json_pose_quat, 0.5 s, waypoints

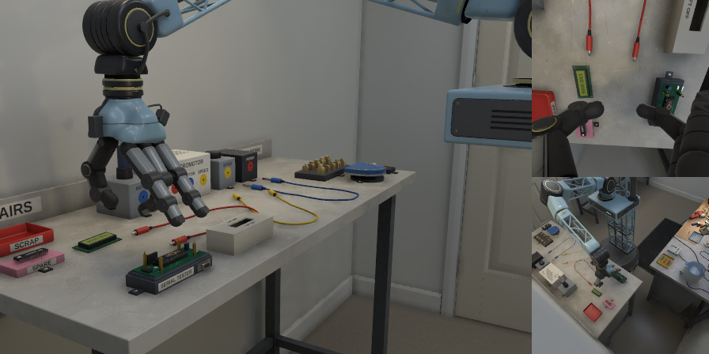R 586 509 82, 1 0 -100, -100 -8 -1, 50, tips 0 -38 160, 30 122 159, 0 36 162, -30 125 157. Base. Camera -66 1050 306, 57 -80 -21, -82 -58 1
{"arm": {"position": [0.586, 0.509, 0.082], "rotation": [0.004, -0.736, 0.677, -0.006], "gripper": 0.050, "thumb": [0.000, -0.038, 0.160], "index": [0.030, 0.122, 0.159], "middle": [0.000, 0.036, 0.162], "ring": [-0.030, 0.125, 0.157]}, "base": [0.000, 0.000, 0.000]}

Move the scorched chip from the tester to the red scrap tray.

{"arm": {"position": [0.477, 0.520, 0.066], "rotation": [0.001, -0.736, 0.677, -0.004], "gripper": 0.051, "index": [0.030, 0.126, 0.156], "middle": [0.000, 0.036, 0.163]}}
